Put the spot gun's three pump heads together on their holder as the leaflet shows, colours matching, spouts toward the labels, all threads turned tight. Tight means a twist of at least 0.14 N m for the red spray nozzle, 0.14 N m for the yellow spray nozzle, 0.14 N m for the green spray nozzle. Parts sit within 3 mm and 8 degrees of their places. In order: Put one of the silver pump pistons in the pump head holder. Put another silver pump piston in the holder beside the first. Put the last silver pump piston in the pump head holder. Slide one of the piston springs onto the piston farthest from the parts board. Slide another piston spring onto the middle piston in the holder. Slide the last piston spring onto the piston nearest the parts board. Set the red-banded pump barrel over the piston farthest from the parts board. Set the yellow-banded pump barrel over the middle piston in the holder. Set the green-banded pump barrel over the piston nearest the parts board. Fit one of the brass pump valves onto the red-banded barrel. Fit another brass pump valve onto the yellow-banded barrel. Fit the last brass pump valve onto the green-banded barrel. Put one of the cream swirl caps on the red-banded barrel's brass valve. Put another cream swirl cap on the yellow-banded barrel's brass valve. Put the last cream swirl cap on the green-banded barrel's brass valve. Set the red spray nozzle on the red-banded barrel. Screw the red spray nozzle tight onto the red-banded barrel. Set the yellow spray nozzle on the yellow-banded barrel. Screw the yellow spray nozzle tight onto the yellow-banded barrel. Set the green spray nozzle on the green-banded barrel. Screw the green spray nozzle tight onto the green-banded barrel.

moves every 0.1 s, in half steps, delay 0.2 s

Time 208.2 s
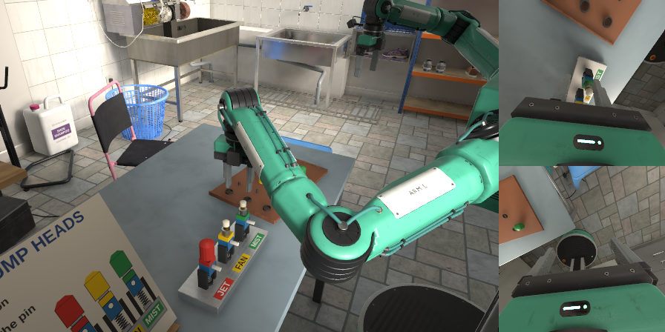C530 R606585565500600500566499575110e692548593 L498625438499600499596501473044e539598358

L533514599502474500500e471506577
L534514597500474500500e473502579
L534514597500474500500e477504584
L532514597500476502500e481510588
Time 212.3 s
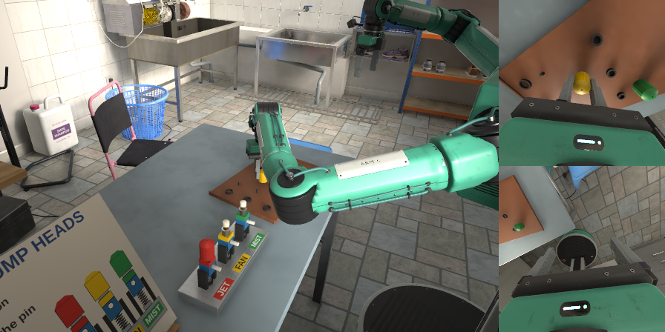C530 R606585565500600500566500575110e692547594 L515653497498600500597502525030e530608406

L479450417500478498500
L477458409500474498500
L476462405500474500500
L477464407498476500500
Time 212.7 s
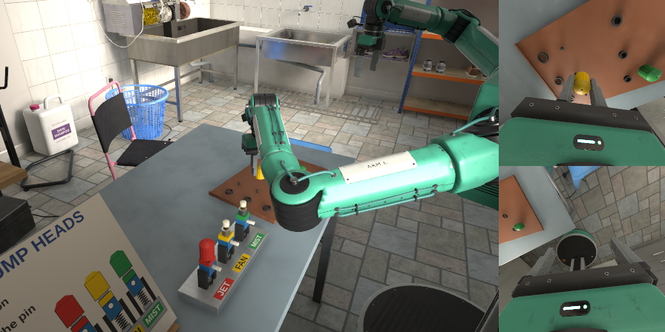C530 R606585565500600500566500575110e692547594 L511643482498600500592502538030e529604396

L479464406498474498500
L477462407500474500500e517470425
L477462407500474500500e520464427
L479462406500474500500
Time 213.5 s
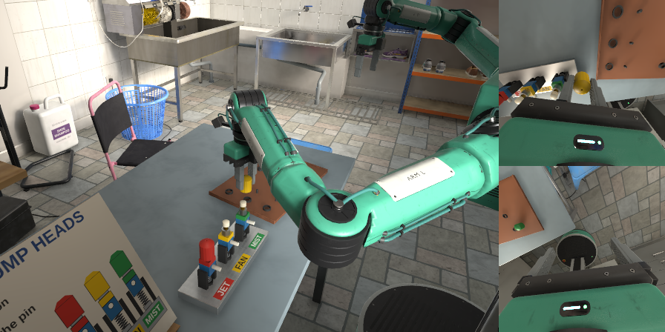C530 R606585565500600500566500575110e692548594 L500626438499600500569501573030e539590356

L479462406500474500500
L479464408500474500500
L480472412498474500500
L480486424498478500500
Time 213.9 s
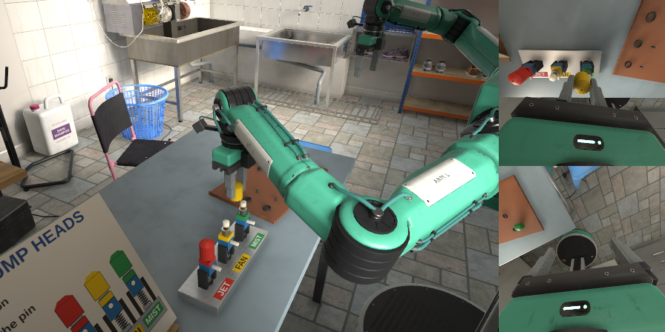C530 R606585565500600500566500575110e692548594 L495619420499600499555501584030e545585347

L488510451500486500500
L497530476
L500530492
L502520498
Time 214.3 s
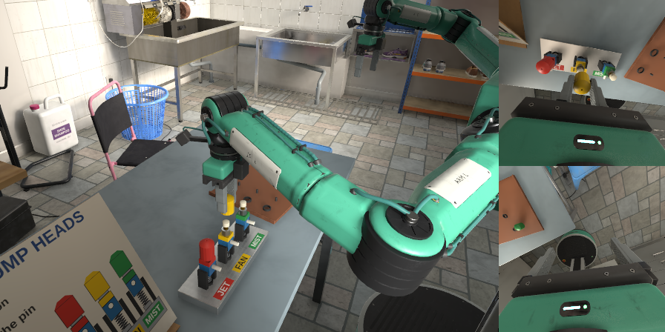C530 R606585565500600500566500575110e692548594 L491619406500600499543501590030e552580338

L504508499
hold
hold
hold
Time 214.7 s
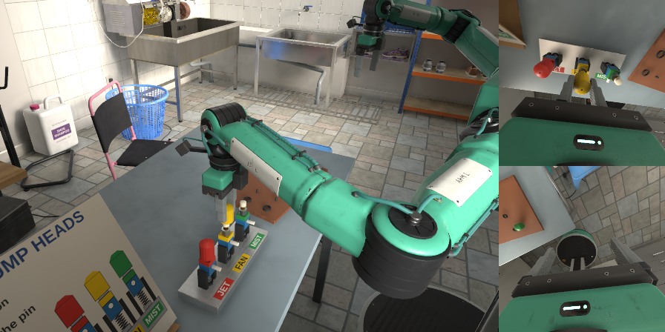C530 R606585565500600500566500575110e692548594 L491623405499600499543501590030e553580337

hold
hold
L502498502
hold
L504496501
L504496501
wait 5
L500504500
L496510501500500502500
L498518502
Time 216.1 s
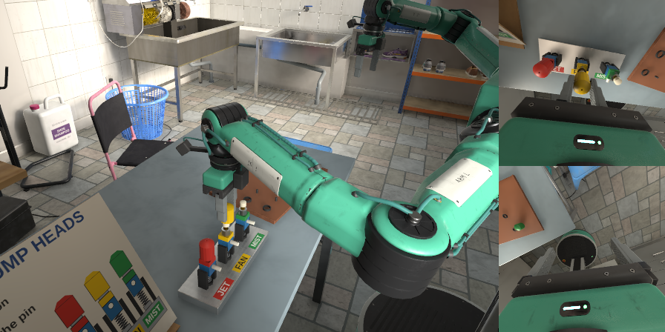C530 R606585565500600500566500575110e692548594 L492623405500600499543501590030e553580337

L502522502
L504520499
L504512499
L502504500
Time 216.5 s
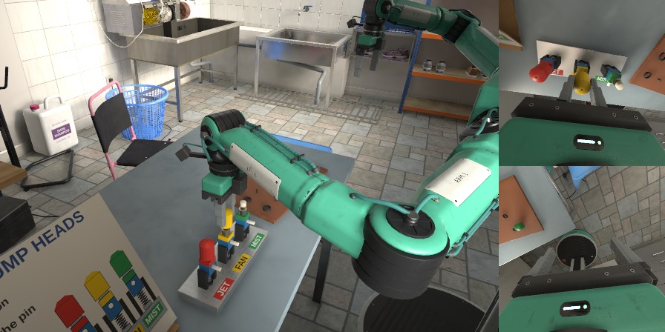C530 R606585565500600500566500575110e692548594 L491627406499600499543501590030e553580337

L502500500
hold
hold
hold
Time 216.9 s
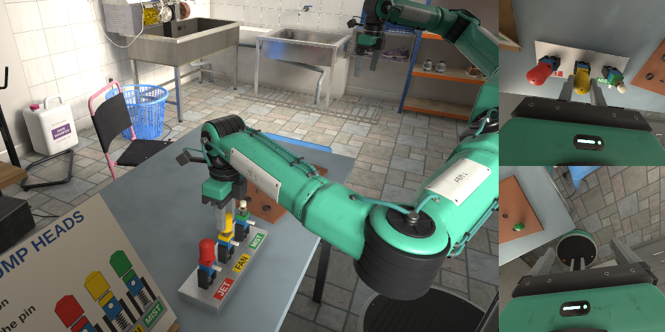C530 R606585565500600500566500575110e692548594 L491629405499600499543501590030e553580337

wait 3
L502498502
L502500502
hold
L502500500
L502500500
L504500499
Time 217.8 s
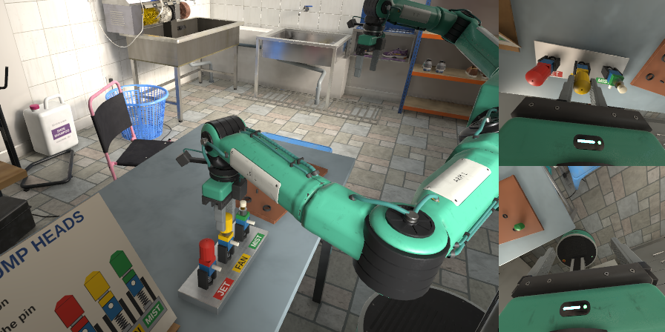C530 R606585565500600500566500575110e692548594 L491630406499600499543501590030e553580337

L504500499
L502500500
L502500500
L502502500
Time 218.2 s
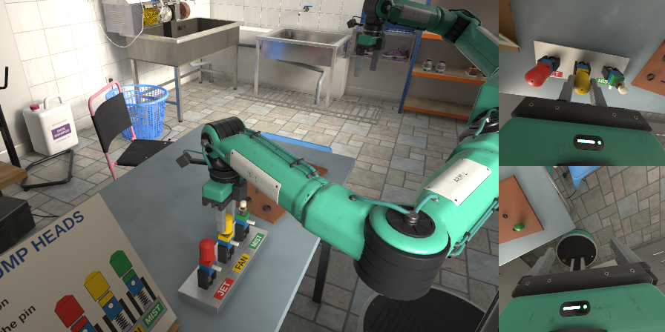C530 R606585565500600500566500575110e692548594 L491631405499600499543501590030e553580337

hold
hold
L504502499500546500500
L504502499500590500500
L504502499500606502500
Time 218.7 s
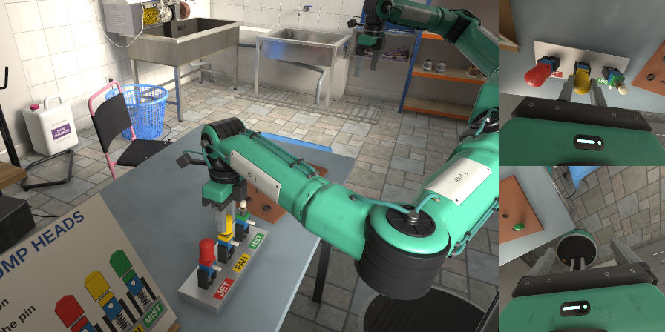C530 R606585565500600500566500575110e692548594 L491631405499600499547501588030e553580337

L504502499500608502500
L504502499498608500500
L502502500498606500500
L502502500500608500500
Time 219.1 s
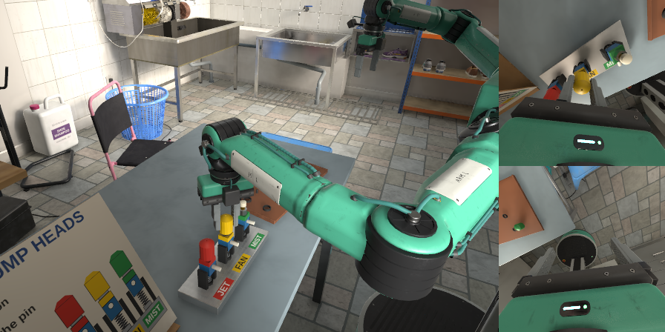C530 R606585565500600500566500575110e692548594 L491631405499600499596501528030e553580337

L502502500500608502500
L502502500500608502500
L502502500500608502500
L502502500500606502500
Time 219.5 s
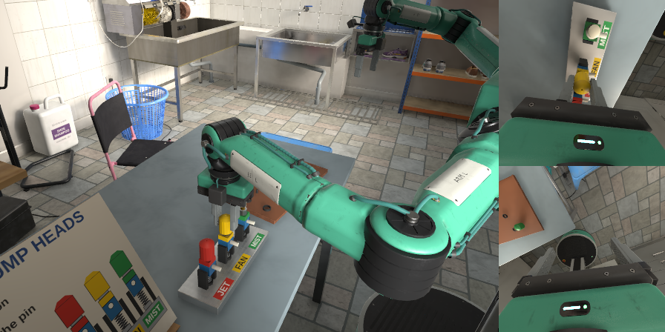C530 R606585565500600500566500575110e692548594 L491631405499600499586500448030e553581337

L502502500500608502500
L502502500500608502500
L502502500500608502500
L502502500500608502500
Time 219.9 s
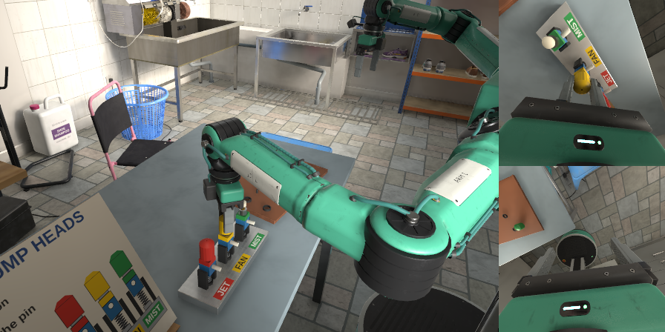C530 R606585565500600500566500575110e692548594 L491631405499600499521499402030e553581337

L502502500500600502500
L502502500500564500500
hold
hold
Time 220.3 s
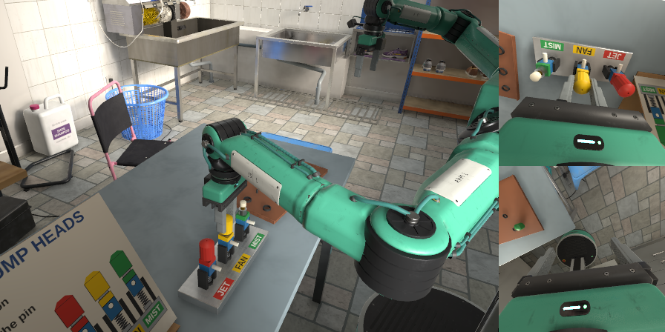C530 R606585565500600500566500575110e692548594 L491631405499600499449498414030e553581337

hold
L502498500
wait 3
L502498500500500500512
hold
hold
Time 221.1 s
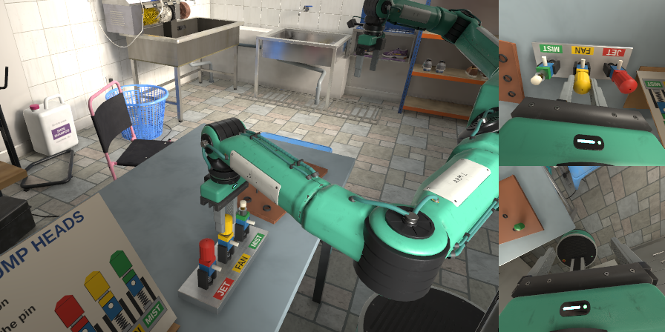C530 R606585565500600500566500575110e692548594 L491631405499600499446499416030e553581337

hold
L504498501500484502500
L504500501500444502500
L504500499500410500500
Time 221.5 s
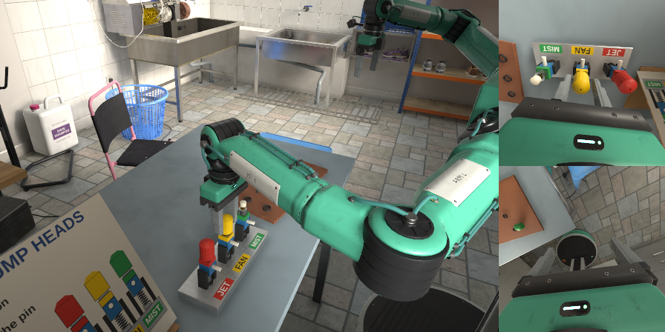C530 R606585565500600500566500575110e692548594 L491631405499600499447499415042e553581337

L502500500500396498500
L502498500500396500500
L504498501498396500500
L504496499500396498500
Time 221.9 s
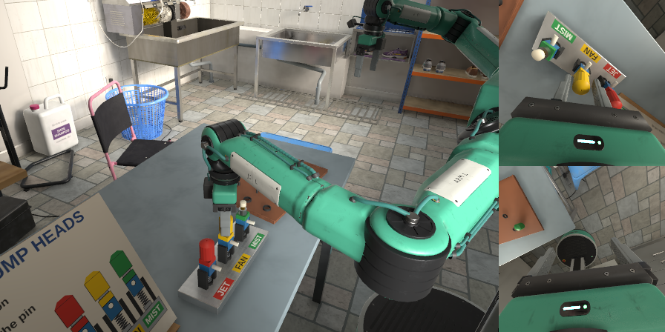C530 R606585565500600500566500575110e692548594 L491632405499600499512499401042e553581337

L502498502500394500500
L502498500500396500500
L502498500500398498500
L502496500500396498500
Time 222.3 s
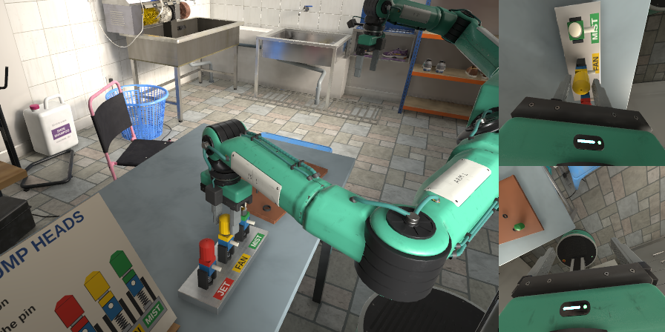C530 R606585565500600500566500575110e692548594 L491632405499600499580501440042e553581337

L504498501498394500500
L504498499498394500500
L502496500500396500500
L502496500500396500500
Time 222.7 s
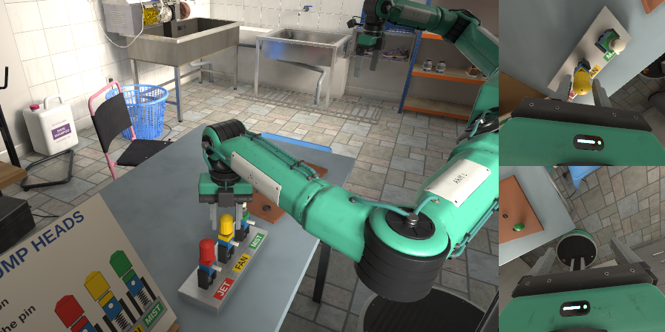C530 R606585565500600500566500575110e692548594 L491632405499600498599502516042e553581337

L502498500500396500500
L502498502500394498500
L504498501500396498500
L504498499500396500500
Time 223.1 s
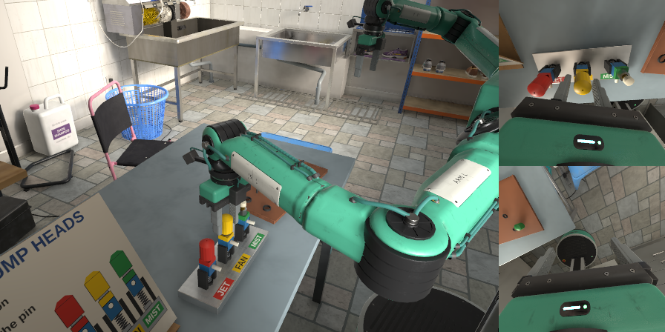C530 R606585565500600500566500575110e692548594 L491631405499600499557502582042e553581337

L502496500500396500500
L502496500500396500500
L502498500500396500500
L502498500500394500500
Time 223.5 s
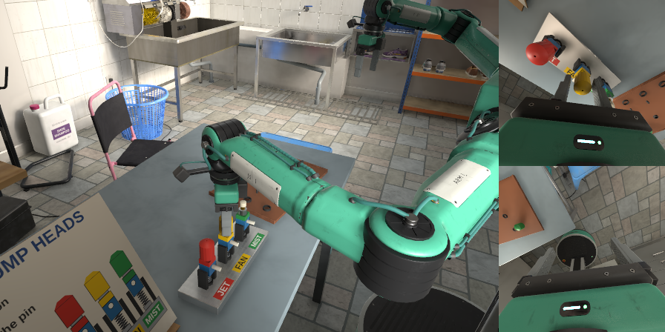C530 R606585565500600500566500575110e692548594 L491631405499600499481501598042e553581337

L504496499500394500500
L504496499500396500500
L502498502500396500500
L502498502500396500500
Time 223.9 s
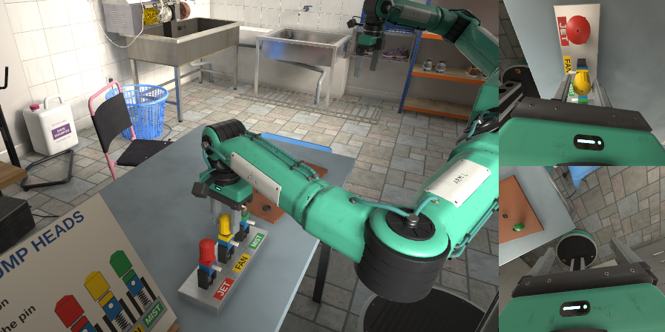C530 R606585565500600500566500575110e692548594 L491631405499600499411499545042e553581337

L502498500500396500500
L504498499500412500500
L504496499500454500500
hold
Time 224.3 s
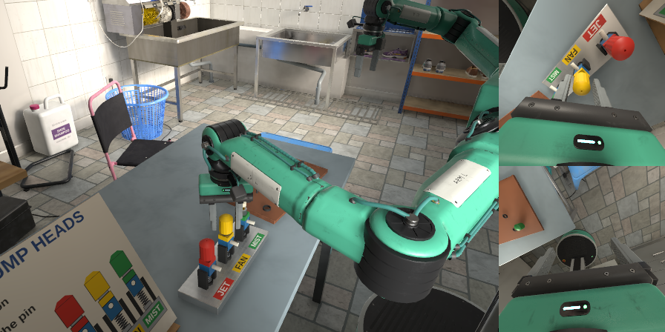C530 R606585565500600500566500575110e692548594 L491631405499600499402498478042e553581337

hold
L502498502500500500483
hold
hold
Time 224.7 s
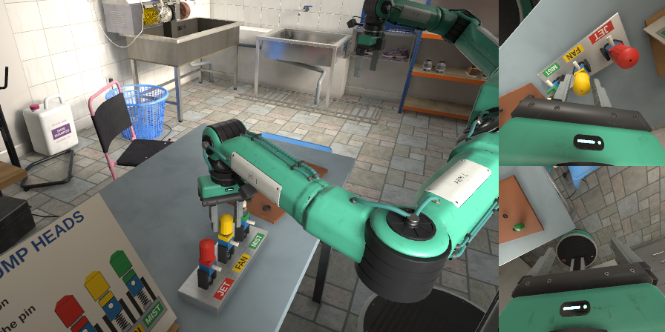C530 R606585565500600500566500575110e692548594 L491631405499600499406498466032e553581337

hold
L502498500500516500500
L502498500500558500500
L502498500500592502500
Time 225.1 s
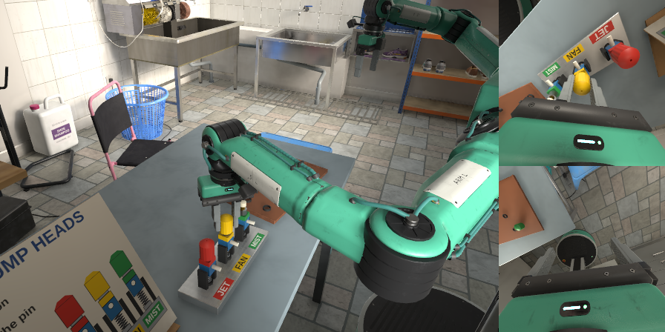C530 R606585565500600500566500575110e692548594 L491631405499600499405498468030e553581337

L504498499500604502500
L504498499500604500500
L502498500500604500500
L502498502500604500500
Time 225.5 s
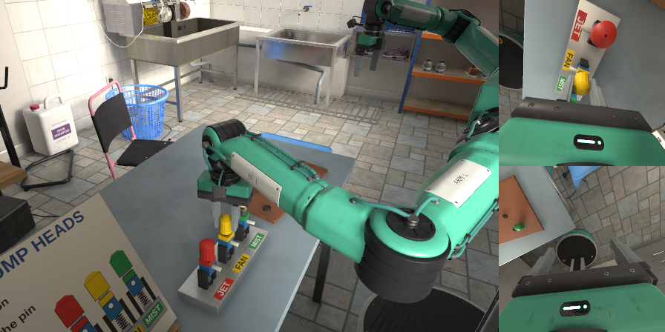C530 R606585565500600500566500575110e692548594 L491631405499600499410499544030e553581337

L504498501500604502500
L504498501500606502500e498498500
L504498499500606500500
L502498500500604500500
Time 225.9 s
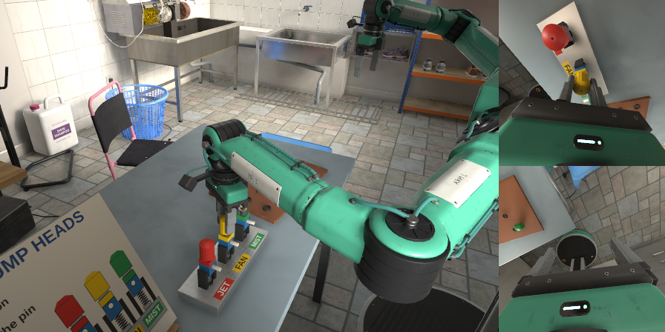C530 R606585565500600500566500575110e692548594 L491631405498600499460501592030e553581337

L502498502500604500500
L502498502500604500500
L504498499500604500500
L504498499500606500500
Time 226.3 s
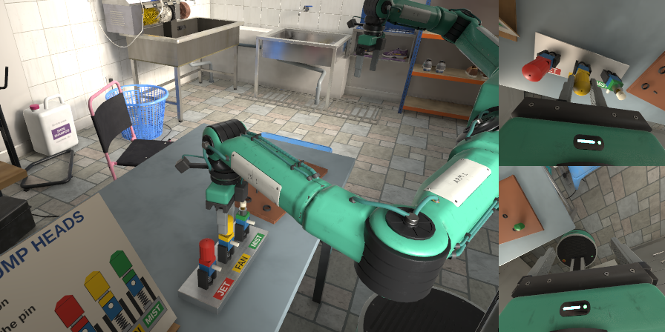C530 R606585565500600500566500575110e692547594 L491631405498600498538502592030e553581337

L504498499500606500500
L502498500500604500500
L502498500500604500500
L504498499500606500500
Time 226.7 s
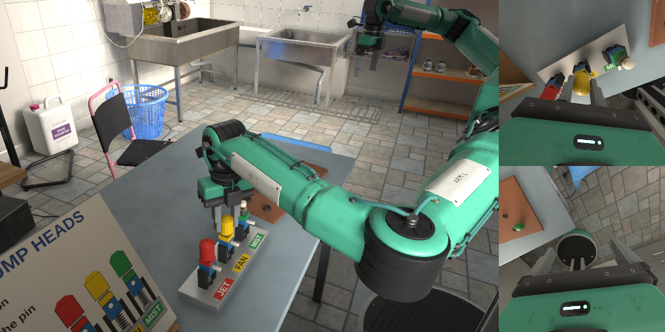C530 R606585565500600500566500575110e692547594 L491632406499600499593502536030e553581337

L504498499500604502500
L502498500500604502500
L502498500500606502500
L502498500500606502500
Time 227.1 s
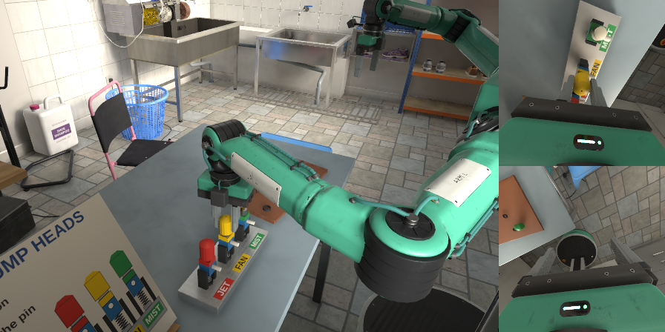C530 R606585565500600500566500575110e692547594 L491632406499600499591501458030e553581337

L502498500500604502500
L502498500500604502500
L502498500500606502500
L502498500500604502500
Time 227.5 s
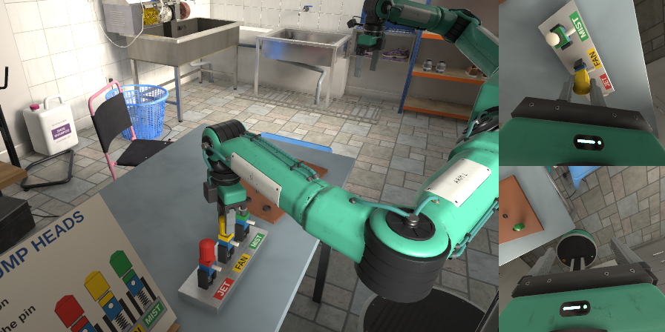C530 R606585565500600500566500575110e692547594 L491632406499600499532500405030e553581337

L502498500500604502500
L502498500500588502500
L502498500500546502500
hold
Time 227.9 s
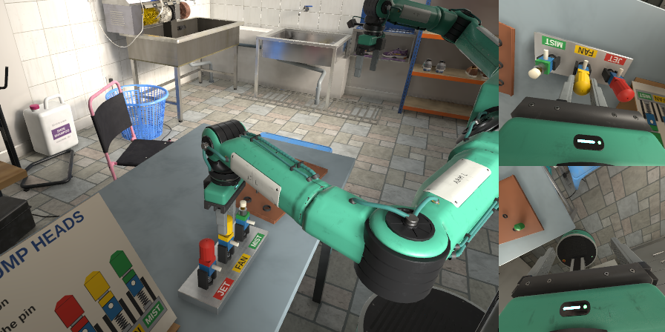C530 R606585565500600500566500575110e692547594 L491632406499600499455499410030e553581337

hold
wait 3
L502498498
hold
L502498498498502500500
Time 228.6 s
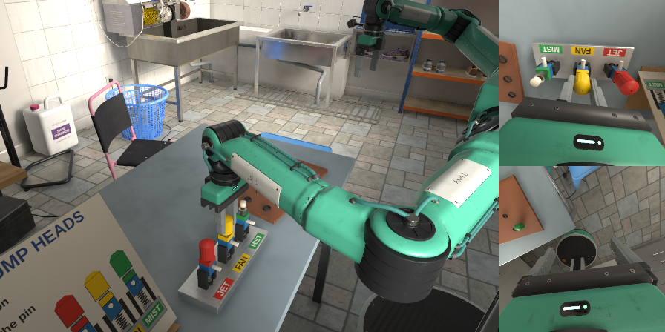C530 R606585565500600500566500575110e692547594 L491632405499600499445499416030e553581337

hold
hold
L502498498498500500512
hold
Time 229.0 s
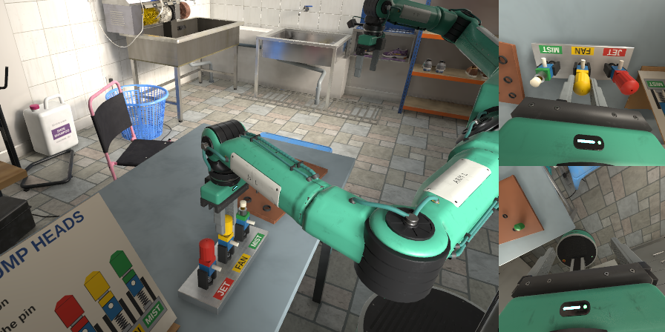C530 R606585565500600500566500575110e692547594 L491632405499600499444499417030e553581337

L504498499500500502500
L504498501
L504498501500482500500
L502498502500442500500
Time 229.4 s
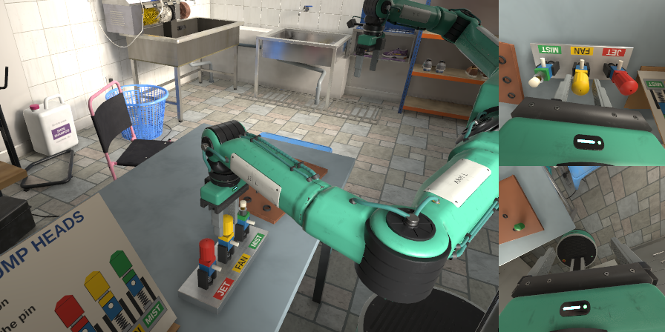C530 R606585565500600500566499575110e692547594 L491632405499600499445498417042e553581337

L502496500500408500500
L502496500500398498500
L502496500500396498500
L502498502498396500500
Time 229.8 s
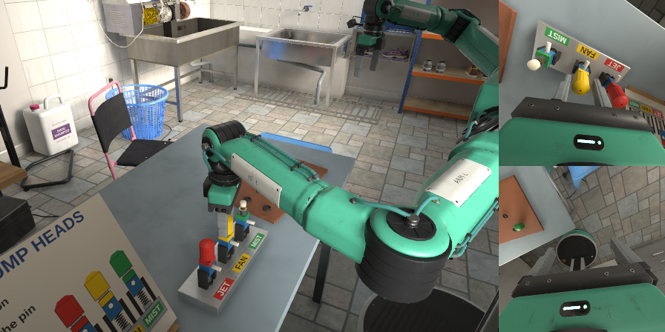C530 R606585565500600500566500575110e692547594 L491632405499600499492499400042e553581336

L504498499498394500500
L504498499500396500500
L502496500500396500500
L502496502500394498500
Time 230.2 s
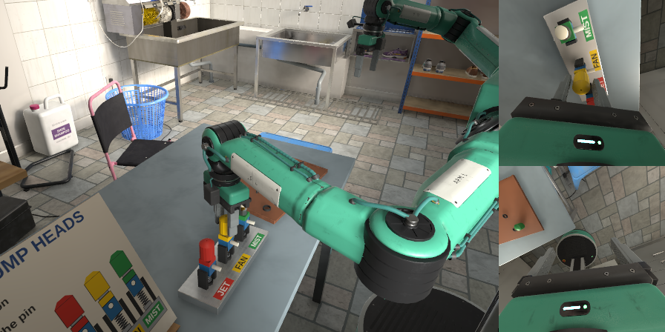C530 R606585565500600500566500575110e692547594 L491632405499600499566500425042e553581337

L504498501500396498500
L504498499500396500500
L502498500500394500500
L502498500500394500500
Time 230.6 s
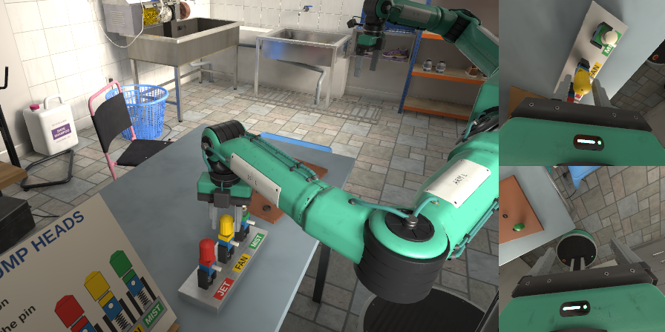C530 R606585565500600500566500575110e692547594 L491632405499600499600501495042e553582337

L502498500500396498500
L504496499500396498500
L504496501500396500500
L502496500498396500500
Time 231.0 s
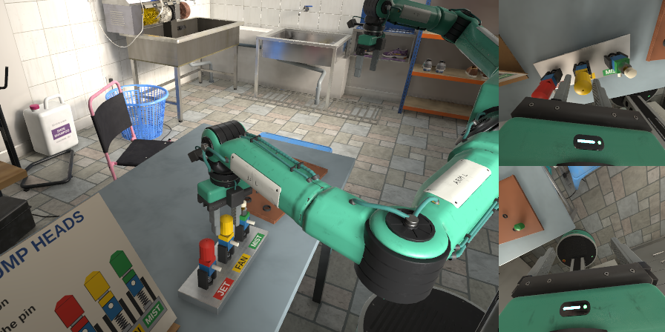C530 R606585565500600500566500575110e692547594 L491632405499600499572501569042e553582337

L502498500500396500500
L502498502500396500500
L504498499500396498500
L504498499500394498500
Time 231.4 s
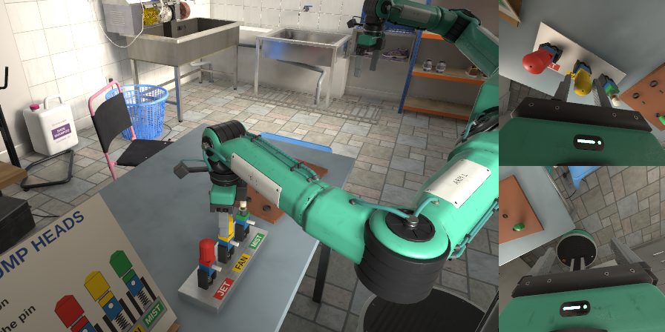C530 R606585565500600500566500575110e692547594 L491632405498600499500501600042e553582337

L502498500500394500500
L502498500500396500500
L504496499500396500500
L504496501500396500500
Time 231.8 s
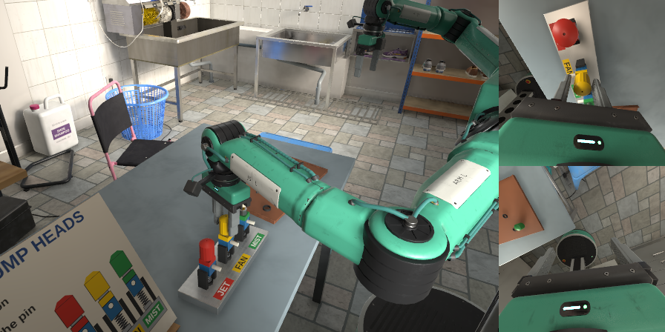C530 R606585565500600500566500575110e692547594 L491632405499600499427500569042e553582337

L502496502500396500500
L502498500500396500500
L502498500500412500500
L504498499500452500500
